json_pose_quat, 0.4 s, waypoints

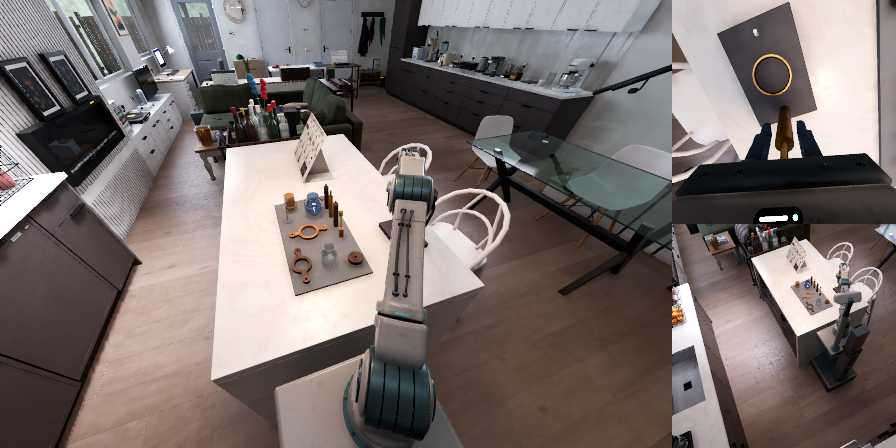R 641 -376 115, 0 -1 -100, 20 98 -1, 36. Base. Head -19 42. Camera 2 123 713, 70 -24 -67, -32 -95 0
{"arm": {"position": [0.641, -0.376, 0.115], "rotation": [0.000, -0.102, -0.995, 0.005], "gripper": 0.036}, "base": [0.000, 0.000, 0.000], "head": [-0.329, 0.740]}

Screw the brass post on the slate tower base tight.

{"arm": {"position": [0.641, -0.376, 0.114], "rotation": [0.001, 0.343, -0.939, 0.004]}}
